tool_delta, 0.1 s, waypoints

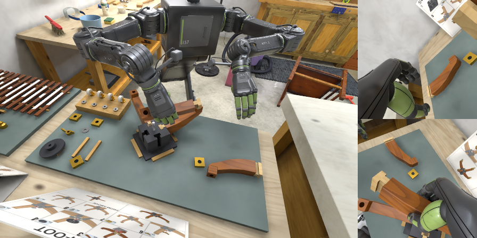R 1 414 443, 20 81 55, 42 44 -80, 27, tips 17 29 124, 19 72 125, 4 70 125, -12 69 121, -27 67 109. L 255 413 458, 25 93 -26, 16 23 96, 59, tips 15 -10 124, 21 -84 125, 4 -84 125, -12 -85 121, -27 -83 111. Base. Camera 1385, 5 72 69, 100 -7 0

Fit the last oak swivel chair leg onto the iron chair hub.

R469492490493494496485t502551467i500465486m501483493r501493498l501497500 L514489522496503497501t500501500i500499500m500499500r500499500l499497498 B500500501
